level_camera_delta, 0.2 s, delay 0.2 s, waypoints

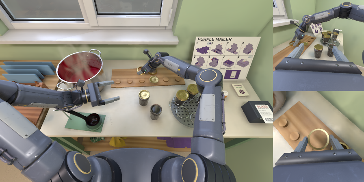R 41 689 678, -48 80 37, 60 0 80, 73. L -113 542 390, 92 15 36, 36 0 -93, 96. Base. Head 0 54. Camera 756, 0 82 58, 100 0 0

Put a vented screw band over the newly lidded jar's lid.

R510440400500453501491 L500500500500500500500 B500499500 E501500
